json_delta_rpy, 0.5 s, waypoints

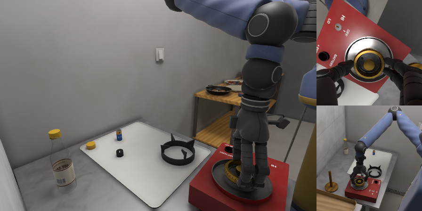R 622 -126 126, 0 0 -100, 67 74 0, 81, tips 0 -53 176, 15 50 178, -15 50 178. Base. Camera 1019 71 446, -50 -80 -33, -85 53 -1

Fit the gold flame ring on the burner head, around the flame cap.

{"arm": {"position": {"x": 0.2, "y": 0.3, "z": -5.3}, "rotation": {"roll": 0.0, "pitch": -0.1, "yaw": 0.0}, "grip": 0.43, "thumb": {"thumb_x": 0.0, "thumb_y": 6.9, "thumb_z": 0.0}, "index": {"index_x": 0.0, "index_y": -6.0, "index_z": 0.0}, "middle": {"middle_x": 0.0, "middle_y": -6.0, "middle_z": 0.0}}, "base": {"forward": 0.0, "left": 0.1, "turn_left": 0.0}}
